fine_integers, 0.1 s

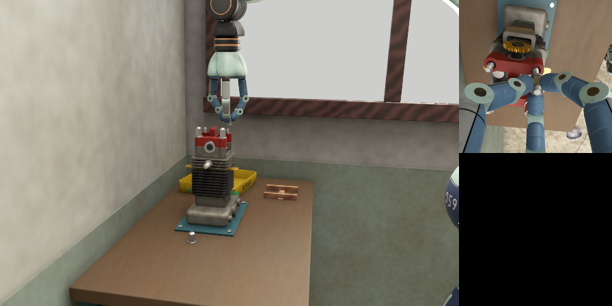R 551 -193 252, -1 0 -100, -85 53 1, 8, tips 0 -10 146, 12 7 146, -11 6 146. Base. Camera 520 792 411, 2 -97 -25, -100 -3 1
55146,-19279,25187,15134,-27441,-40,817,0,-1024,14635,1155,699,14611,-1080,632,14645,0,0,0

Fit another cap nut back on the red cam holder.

55213,-19194,24598,15122,-27442,-43,0,0,-23,14150,-169,-62,13878,181,-161,13867,7,-1,0
